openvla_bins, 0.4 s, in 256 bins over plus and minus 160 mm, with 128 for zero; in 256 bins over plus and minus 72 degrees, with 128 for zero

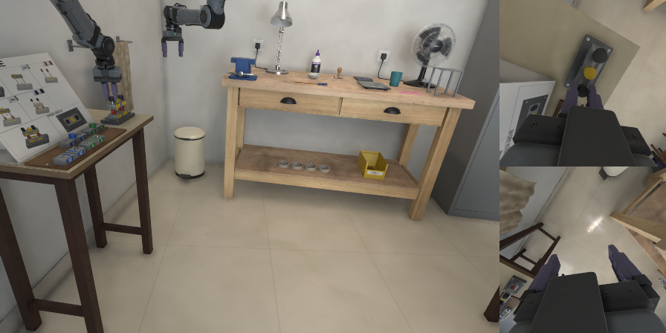R -428 -624 1735, -7 90 42, 68 -27 68, 94. L -568 -286 1277, -10 79 60, 99 0 16, 21. Base. Camera 1210, 7 -90 -42

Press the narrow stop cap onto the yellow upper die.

128 128 128 128 128 128 255 128 138 132 128 128 128 0 128 128 128
